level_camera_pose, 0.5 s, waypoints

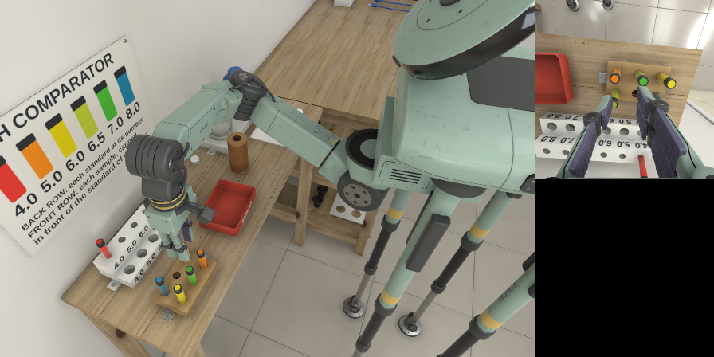R -183 633 407, -1 100 0, -31 0 -95, 33. Base. Camera 767, -1 73 68, 100 1 0
R454658352499600500469500405033 B500500500

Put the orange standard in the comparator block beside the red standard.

R461661354500600500469500405033
